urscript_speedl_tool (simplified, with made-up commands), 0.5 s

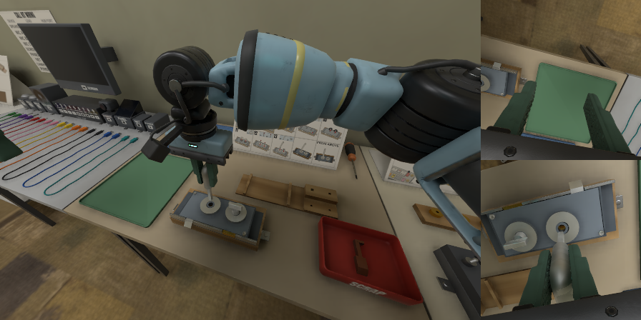R -74 266 246, -1 100 -1, -95 0 31, 19. L -315 115 163, 0 100 1, -96 0 28, 54. Base. Camera 420, 0 65 76, 100 0 0

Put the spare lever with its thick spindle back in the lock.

right: speedl(in_tool([0.003, 0.003, 0.016, 0.00, 0.00, -0.01]), a=5)
right: rq_move(255)
left: speedl(in_tool([0.000, 0.000, 0.000, 0.00, 0.00, 0.00]), a=5)
left: rq_move(130)
set_base([0.000, 0.000, 0.000])
